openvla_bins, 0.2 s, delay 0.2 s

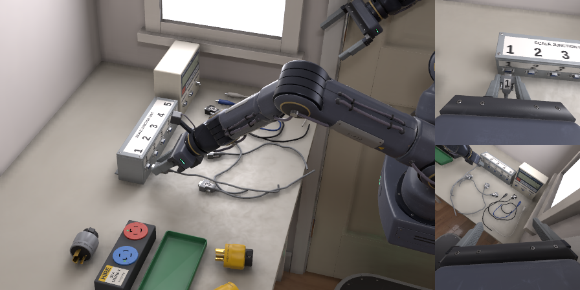R 320 -287 1726, -77 55 32, -34 -78 53, 110. L -146 52 1597, -73 42 54, 25 -57 78, 31. Camera 1058, 3 -80 -60

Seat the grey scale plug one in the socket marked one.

128 128 128 128 128 128 255 125 128 128 128 128 128 39
